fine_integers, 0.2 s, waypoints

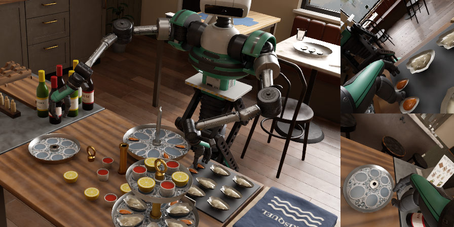R 659 -370 137, -1 0 -100, 87 -50 -1, 16, tips 15 31 124, 24 62 125, 7 62 125, -10 40 66, -21 39 60. L 375 190 24, 5 1 -100, 100 -3 5, 54, tips 15 -12 124, 24 -81 125, 6 -81 125, -10 -40 66, -21 -39 59. Base. Camera 1738 945 1061, -73 -50 -46, -60 79 9
65859,-37009,13735,-27104,-15746,155,1605,1475,3138,12439,2361,6242,12525,684,6244,12540,-964,3983,6579,-2110,3894,5967,37479,18976,2441,22332,21677,578,5391,1485,-1211,12444,2390,-8080,12492,632,-8124,12542,-988,-3997,6597,-2128,-3912,5936,0,0,0

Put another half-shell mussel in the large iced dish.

65864,-36993,13738,-27103,-15745,154,1620,1512,3144,12442,2445,6250,12519,679,6213,12538,-970,4000,6554,-2129,3940,5931,37498,18977,2408,22307,21706,582,4401,1485,-1714,12444,2389,-7569,12507,632,-7624,12542,-992,-4030,6550,-2103,-3904,5939,0,-10,-2
